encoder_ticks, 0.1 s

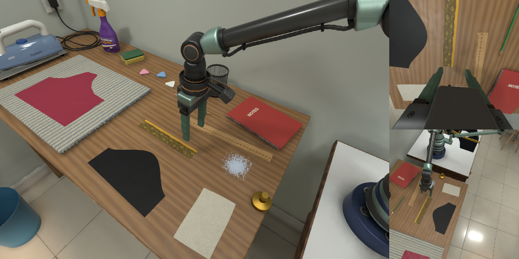R joints -12 44 71 65 15, 508 112 883, 0 0 -100, -4 -100 0, 55. Camera 287 435 1304, 38 -56 -73, -82 -58 2
1907,2550,2859,2783,2213,55

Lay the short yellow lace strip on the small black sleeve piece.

1887,2605,2837,2748,2232,55
